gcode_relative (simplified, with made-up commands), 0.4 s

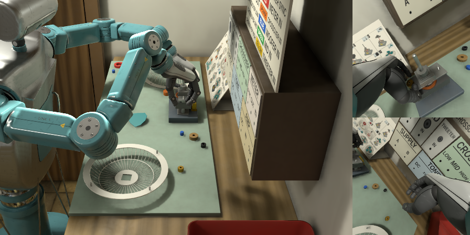R 600 -93 1048, 1 0 -100, 97 23 1, 24, tips 15 28 124, 24 66 125, 6 66 126. L 619 245 902, 0 -24 -97, -100 -1 0, 14, tips 19 -25 108, 17 -66 108, 6 -43 74. Base. Camera 573 -1144 1671, 1 84 -54, 100 -1 1

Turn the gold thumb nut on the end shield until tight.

T1 G91 G1 X0.0 Y0.0 Z0.0 A0.0 B0.0 C0.0 S23.8
T2 G91 G1 X-17.5 Y16.6 Z-0.4 A0.0 B0.0 C0.0 S10.2
T2 M100 (thumb) -1.1 -1.1 -1.3
M100 (base) 0.5 0.1 0.0
